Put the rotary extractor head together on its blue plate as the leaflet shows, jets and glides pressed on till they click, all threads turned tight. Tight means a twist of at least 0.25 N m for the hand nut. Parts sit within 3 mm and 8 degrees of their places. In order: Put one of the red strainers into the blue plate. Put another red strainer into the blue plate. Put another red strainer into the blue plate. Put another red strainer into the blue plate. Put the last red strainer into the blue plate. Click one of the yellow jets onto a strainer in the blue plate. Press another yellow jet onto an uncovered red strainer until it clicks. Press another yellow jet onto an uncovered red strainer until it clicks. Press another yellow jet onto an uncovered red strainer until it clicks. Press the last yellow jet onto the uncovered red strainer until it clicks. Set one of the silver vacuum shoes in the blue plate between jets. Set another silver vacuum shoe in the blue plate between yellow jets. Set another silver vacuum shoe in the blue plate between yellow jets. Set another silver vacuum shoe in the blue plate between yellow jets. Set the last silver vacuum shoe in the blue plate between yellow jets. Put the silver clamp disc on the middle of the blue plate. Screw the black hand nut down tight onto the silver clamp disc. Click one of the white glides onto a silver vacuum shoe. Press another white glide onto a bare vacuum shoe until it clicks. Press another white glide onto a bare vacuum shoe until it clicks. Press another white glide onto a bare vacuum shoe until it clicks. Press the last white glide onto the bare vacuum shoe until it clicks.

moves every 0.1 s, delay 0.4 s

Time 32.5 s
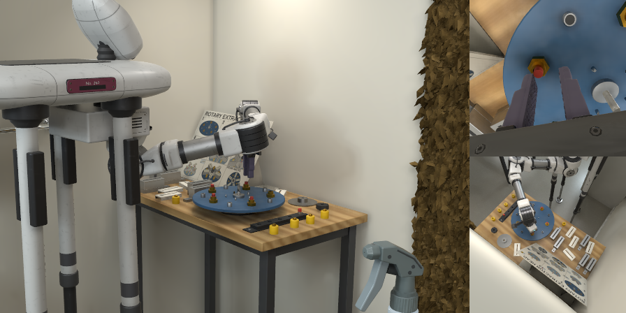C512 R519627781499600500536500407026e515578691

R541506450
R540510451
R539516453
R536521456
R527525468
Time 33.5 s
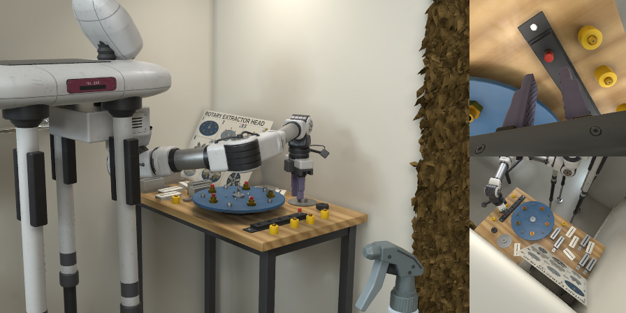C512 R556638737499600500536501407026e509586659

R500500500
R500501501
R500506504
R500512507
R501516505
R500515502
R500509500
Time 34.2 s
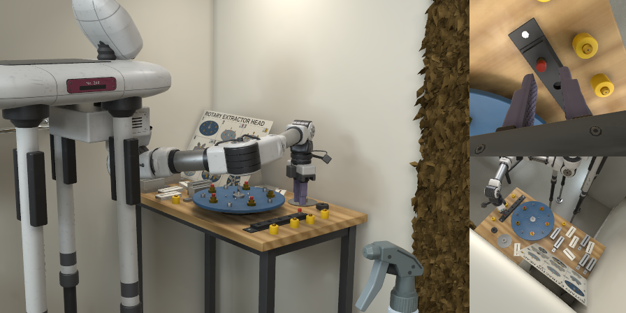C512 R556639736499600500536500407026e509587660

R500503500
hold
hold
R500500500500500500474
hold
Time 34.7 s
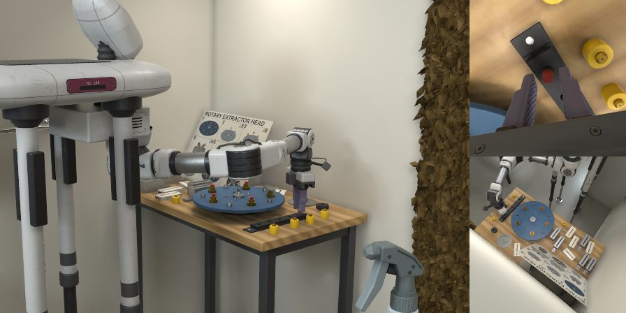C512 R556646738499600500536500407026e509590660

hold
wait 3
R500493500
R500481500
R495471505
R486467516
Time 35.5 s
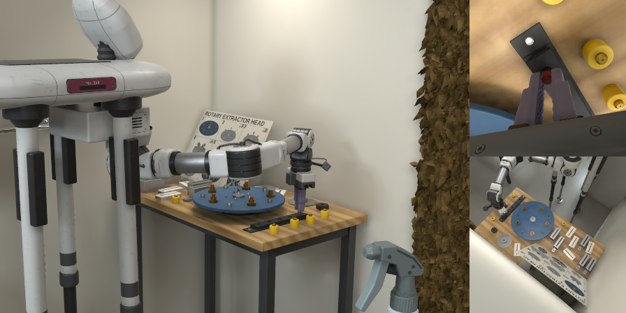C512 R556646738499600500536500407010e509590660

R476469527
R468473536
R464480540
R463487541
R470496534
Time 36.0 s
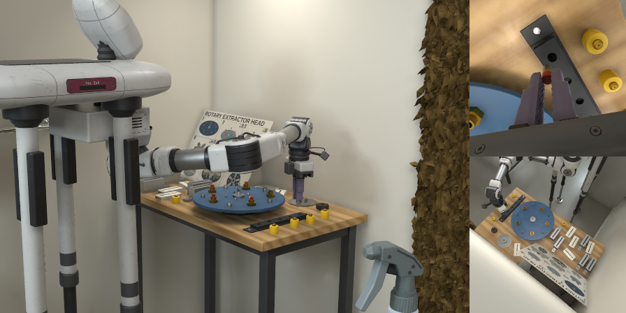C512 R553634742499600500536501407010e510583664

R481508522
R491512511
hold
R499502501
hold
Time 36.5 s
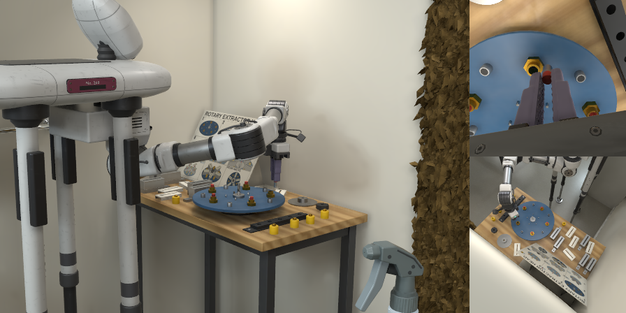C512 R536627761499600500536500407010e512579675

hold
hold
R501501500
R501503500
R500505500
R500506500
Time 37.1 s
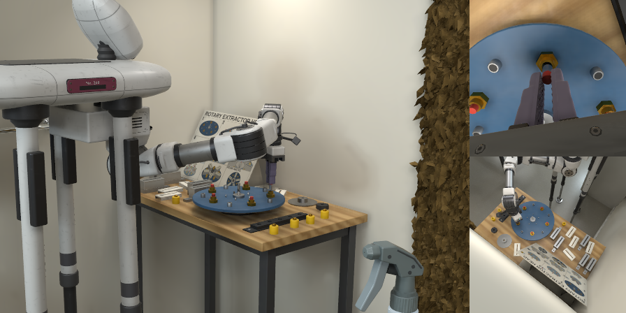C512 R534629763499600500536500407010e513580675

R500506500
R500506500
R500506500
R500506500
R500506500
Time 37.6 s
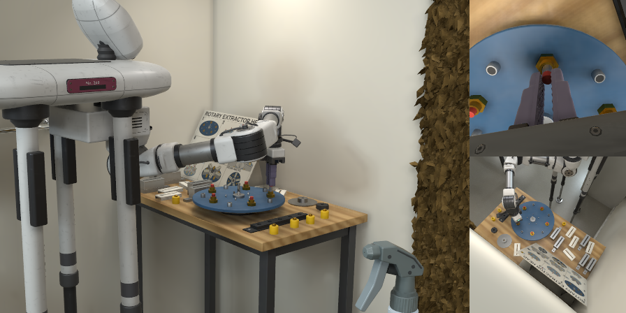C512 R534632763499600500536500407010e513581675

R500506500
R500506500
R500505500
hold
hold
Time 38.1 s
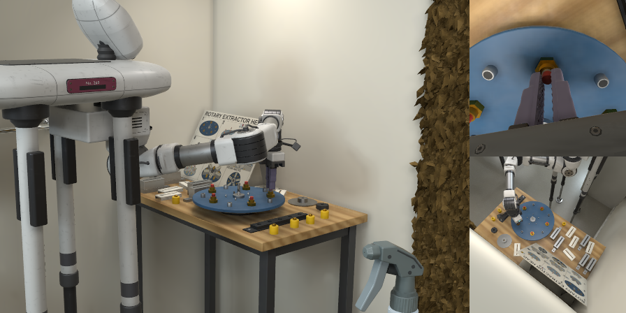C512 R534635763499600500536500407010e513582675

R500500500
hold
hold
hold
R500500500500500500530
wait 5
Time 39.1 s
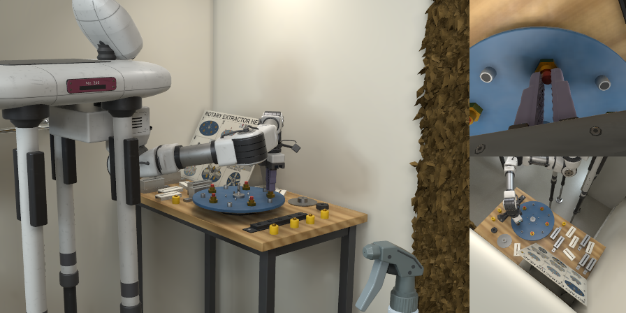C512 R534636763499600500536500407010e513583675

R501497500
R503488498
R511481494499501500500
R526481486499503500500
R539487480500505500500
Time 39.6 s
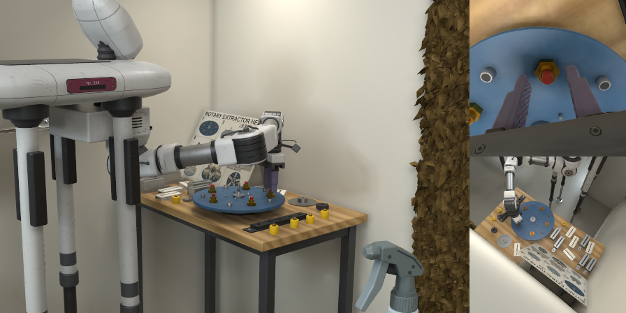C512 R534636763499600500536500407040e513582675

R547495475500507500500
R550502473500508500500
R551508473500508500500
R549512474500507499500
R546518476500507499500
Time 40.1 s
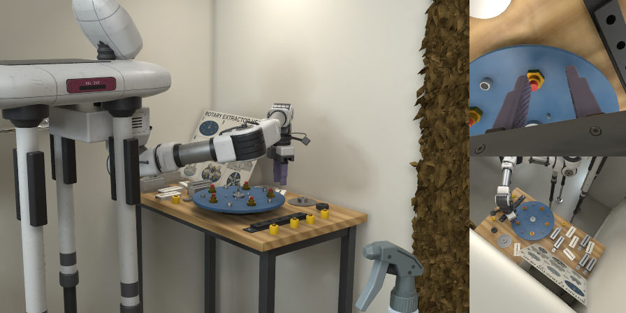C512 R547628756499600500531500405040e512580673

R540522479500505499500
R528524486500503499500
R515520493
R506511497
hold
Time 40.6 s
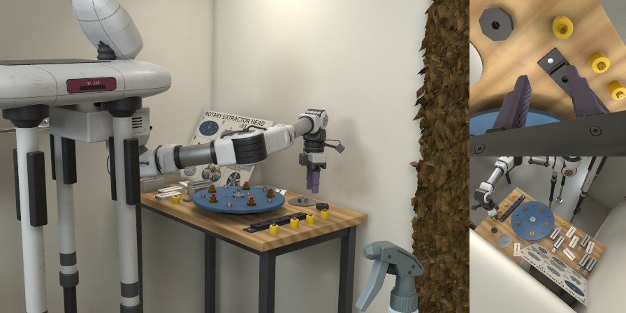C512 R572634743498600500518500402040e514585675

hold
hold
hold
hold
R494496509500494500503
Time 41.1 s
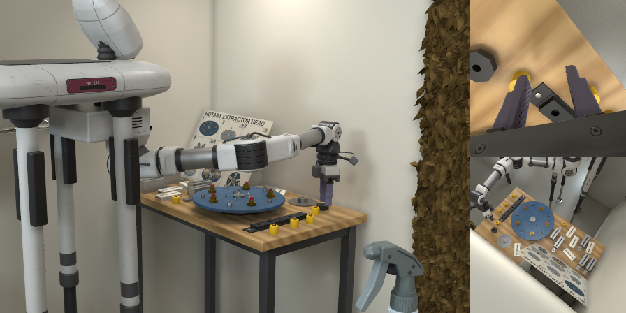C512 R578641740499600500517500401040e514588675

R488493518500488500500
R486497521500486500500
R489504517500487500500
R493506510500492501500
R497503504
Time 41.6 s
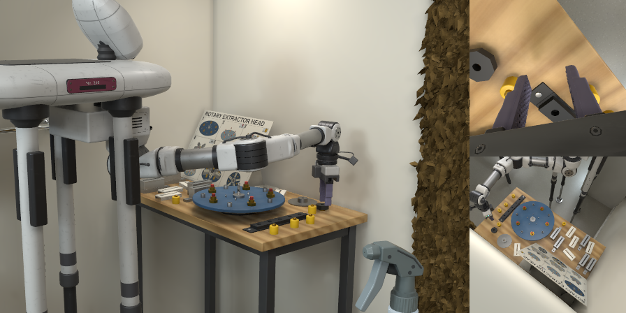C512 R576639742499600500522500402040e514587676

R500500500500500500500
R500500500
hold
hold
hold
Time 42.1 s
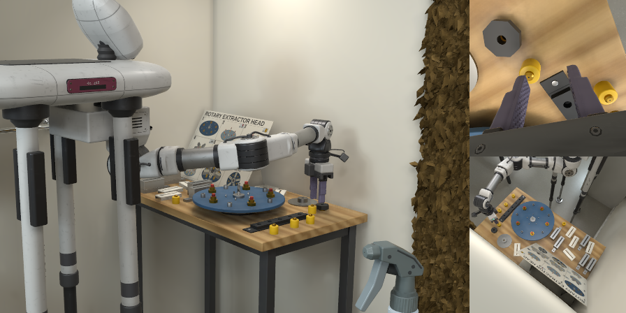C512 R572640748499600500536500407043e515588678

R496504506
R493510512
R492516514
R494520510
R497520506
R499518502
R499511500
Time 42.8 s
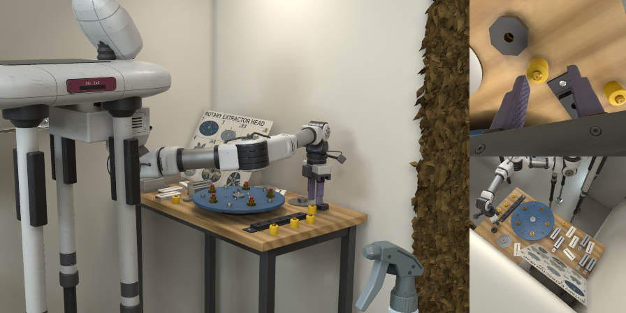C512 R570644752499600500536500407043e515589680

R500504500
hold
hold
R500500500500500500460
R500500500500500500460
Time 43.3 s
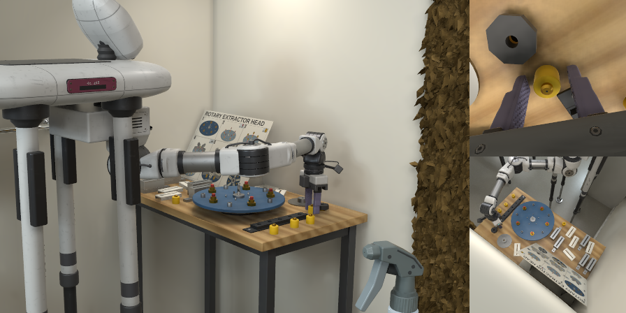C512 R569651753499600500536500407043e516593680

R500499500500500500460
hold
R500500500500500500466
hold
R500498500
R498487501
R494475504
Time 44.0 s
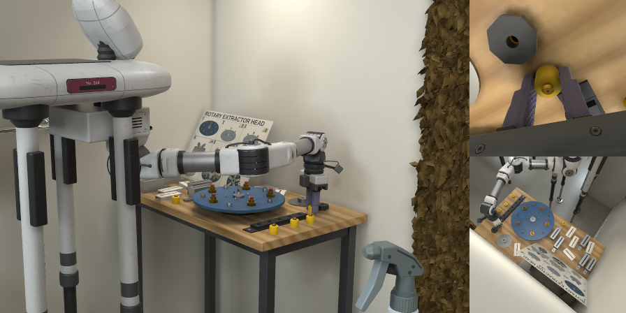C512 R569651753499600500536500407026e516593680

R481467512499500501500
R467467521499500503500
R457470528499499504500
R453476530498500504500
R450480531498500505500
R449484532498500505500
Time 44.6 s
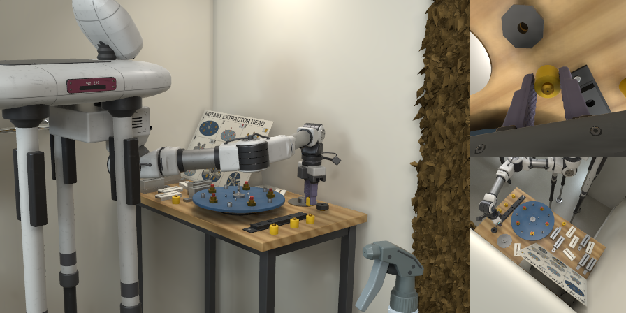C512 R564641757498600499536500407026e515586681

R449487533499500505500
R449490533499500504500
R450494532499500504500
R454499529499500503500
R467507521
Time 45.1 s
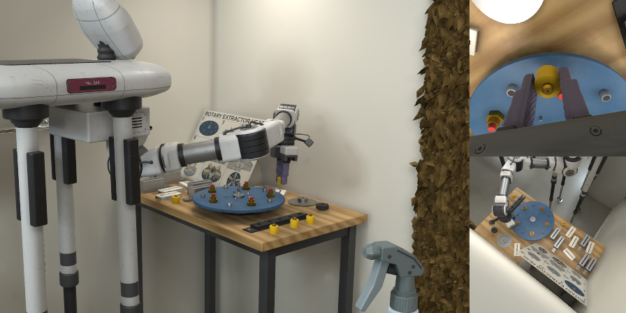C512 R538629773491600496537500407026e515581690

R481512512
R492510505
hold
hold
hold
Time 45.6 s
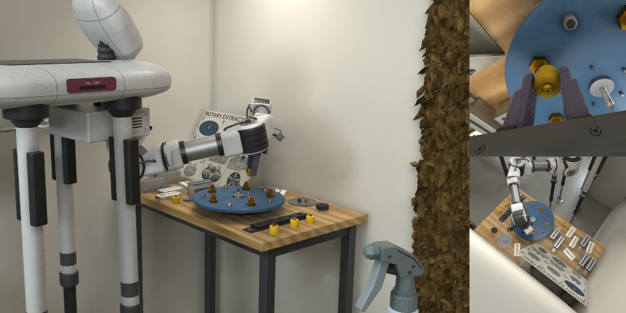C512 R516629787487599494536500407026e516581700

hold
R501506500
R500512500
R500513500
R499508500
R497504500
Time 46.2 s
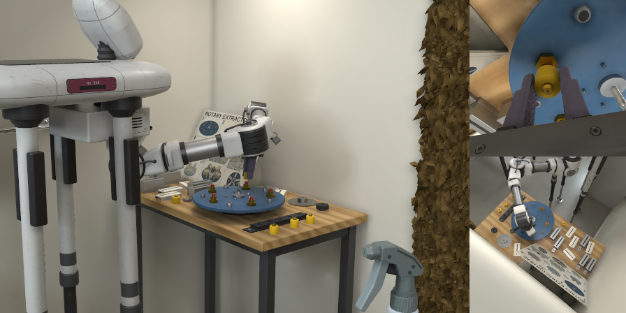C512 R515631788486599495536500407026e516582701

R495501500
R496501498
R499501496
R499501497
R498501498
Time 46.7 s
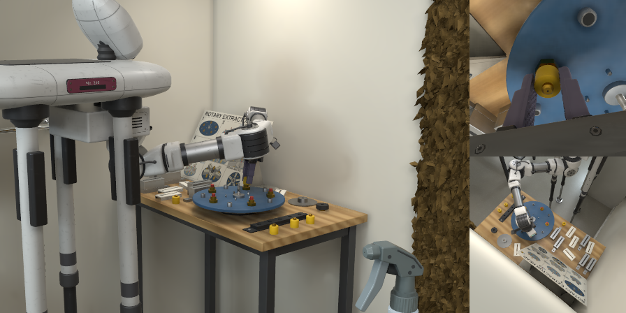C512 R514635788487599495536500407026e516583700

R498503499500500497500
R498504499502500494500
R500503500503500492500
R501502500503500492500
hold
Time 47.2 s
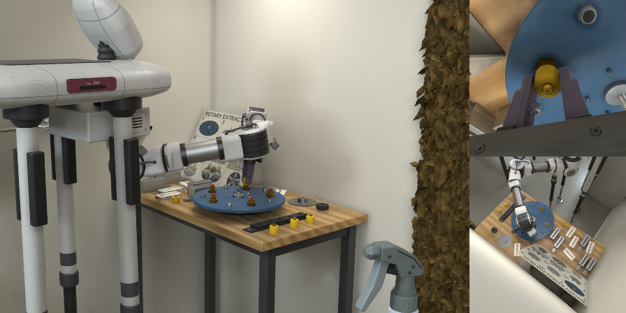C512 R514636787489599496536501407026e516583699

hold
hold
R500504500
R500508500
R501510500
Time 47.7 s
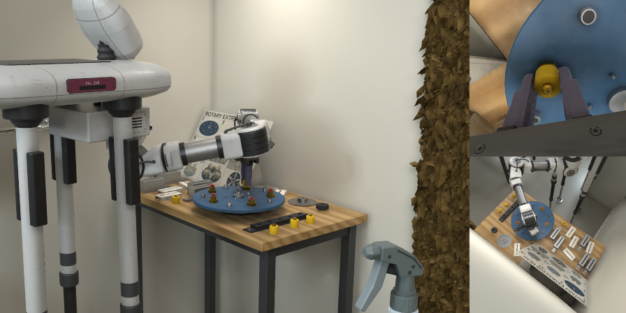C512 R514637787498600500536500407026e516582697

R501512500
R501512500
R501511499
R501507499
R501503499499500500500
R501500499
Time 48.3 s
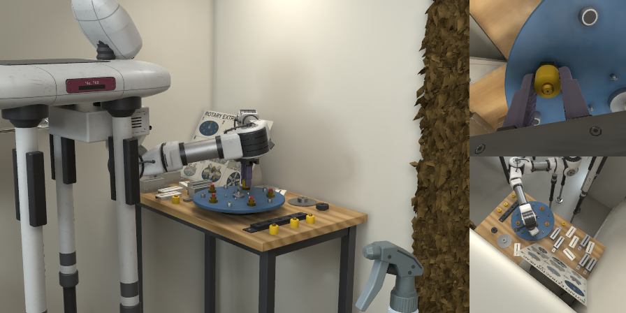C512 R514638787499600500536501407026e516582697

R501498499
hold
hold
R500500500500500500500
hold
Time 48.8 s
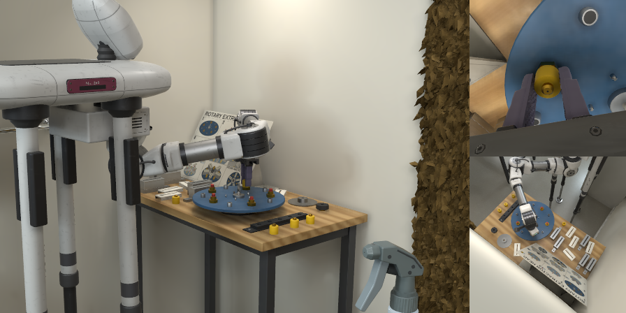C512 R514638787499600500536501407026e516582697

hold
hold
R500500500500500500516
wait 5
R500495499
R501482499
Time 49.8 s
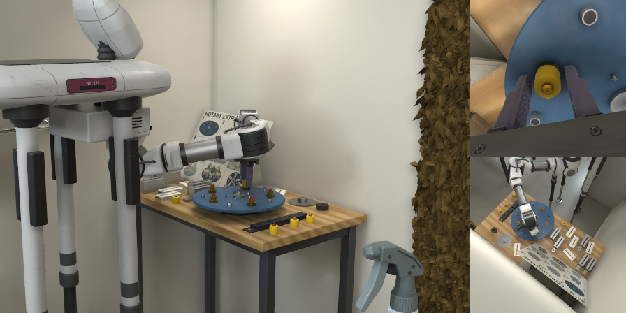C512 R514638787499600500536501407042e516582697

R496472499
R483474497
R468482495
R453490493499500500500
R442496491
R437501490
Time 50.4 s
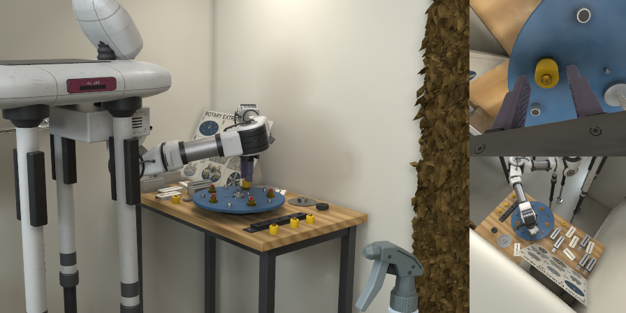C512 R513630787499600500536501407042e515578696

R437504490
R437508491
R438513491
R441519491
R449523492
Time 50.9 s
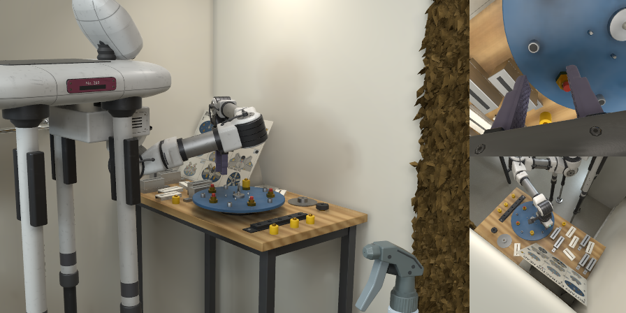C512 R486626783499600500536500407042e514573697

R464525495
R479522498
R491513499
hold
hold
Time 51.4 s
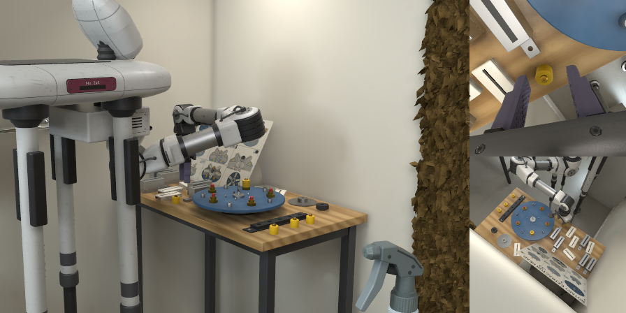C512 R456635779499600499536500407042e513572708

hold
R500511502
R500522504
R500527503
R500524501
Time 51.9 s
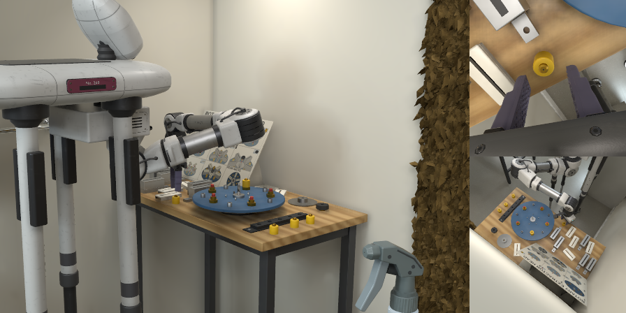C512 R453639778499600499536500407042e513573710

R500515500
R500506500
hold
hold
R500499500501500500460
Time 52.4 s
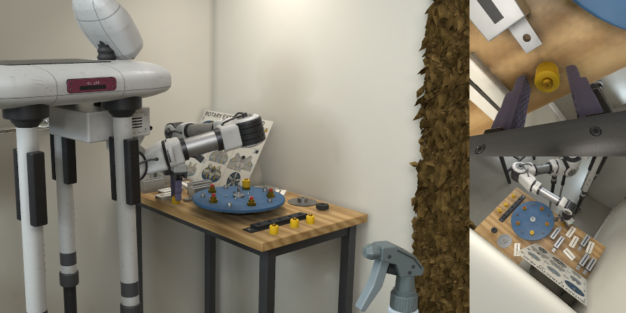C512 R453650779499600499536500407042e514578713

R500499500500500500460
R500500500500500500460
hold
hold
R500500500500500500473
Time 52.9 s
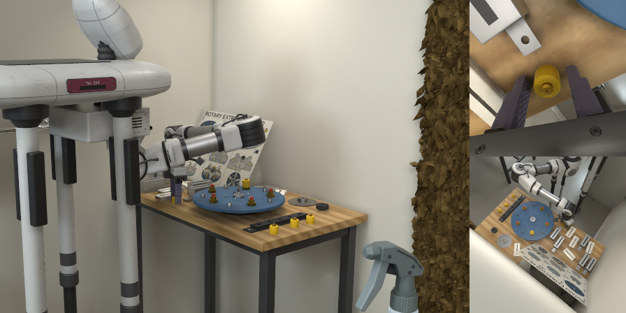C512 R453651779499600500536500407042e514578713

R501498500
R503488500
R508477499
R521469498499500503500
R534465497498500505500
